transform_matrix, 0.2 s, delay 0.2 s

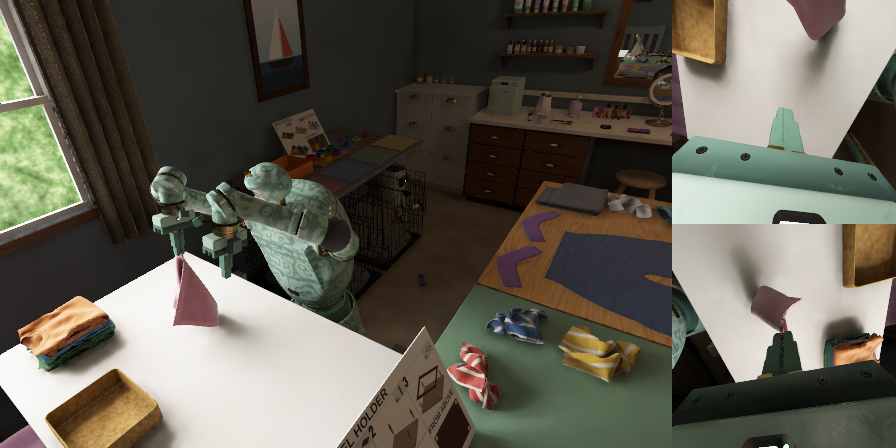R 543 -67 293, 17 5 -98, 99 0 17, 2. L 543 147 293, 18 -6 -98, -98 -1 -18, 0. Base. Camera 1054 935 920, -69 -54 -49, -59 81 -6
right matrix: -0.009 0.985 0.172 0.543 0.999 0.002 0.045 -0.067 0.045 0.172 -0.984 0.293; gripper: 0.002
left matrix: 0.002 -0.984 0.178 0.543 -0.998 -0.012 -0.056 0.147 0.057 -0.178 -0.982 0.293; gripper: 0.000
base: 0.000 0.000 0.000

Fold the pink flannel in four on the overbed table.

right matrix: -0.011 0.985 0.173 0.543 0.999 0.003 0.046 -0.068 0.045 0.174 -0.984 0.294; gripper: 0.001
